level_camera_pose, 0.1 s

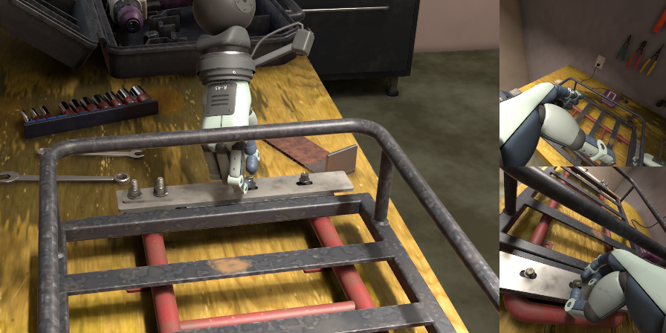R 10 492 808, 24 97 2, -23 8 -97, 10, tips 14 23 90, 15 55 92, 5 36 62, -8 34 56. L 242 118 584, -71 53 46, 44 -17 88, 81, tips 13 10 103, 18 -89 104, 3 -89 105, -11 -90 102. Camera 1470, 1 50 86, 100 -2 0
R503623452524597502477508403010t500500500i500500500m500500500r500500500 L561530396429553546544483588081t500500500i500500500m500500500r500500500

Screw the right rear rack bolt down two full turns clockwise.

R503623452524597502474508404004t500504500i500495500 L560530396
